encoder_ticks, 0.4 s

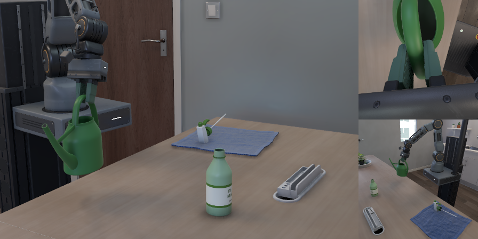R joints 22 3 128 -21 37 57, 398 -177 276, 15 -29 -94, -89 -46 0, 17. Torso joints 520. Camera 1535 -1066 567, -65 72 -24, 75 66 -1
2293,2082,3499,1804,2464,2697,17,520

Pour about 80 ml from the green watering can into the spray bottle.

2284,2079,3495,1806,2470,2698,0,519
